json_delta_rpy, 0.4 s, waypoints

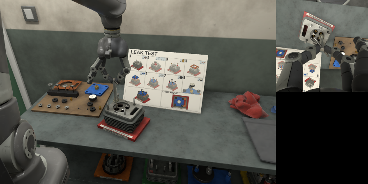R 456 -213 252, 1 3 -100, 11 99 3, 5, tips 0 -15 174, 30 95 177, 0 13 176, -30 99 175. Base. Camera -267 -322 622, 86 1 -52, 1 -100 0

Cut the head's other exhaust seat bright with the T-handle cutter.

{"arm": {"position": {"x": 2.3, "y": -0.5, "z": -6.1}, "rotation": {"roll": -0.1, "pitch": 0.3, "yaw": 0.0}, "grip": 0.00, "thumb": {"thumb_x": 0.0, "thumb_y": 34.2, "thumb_z": -20.0}, "index": {"index_x": 0.0, "index_y": -0.3, "index_z": 0.1}, "middle": {"middle_x": 0.0, "middle_y": -49.1, "middle_z": -33.9}, "ring": {"ring_x": 0.0, "ring_y": -0.3, "ring_z": 0.2}}}
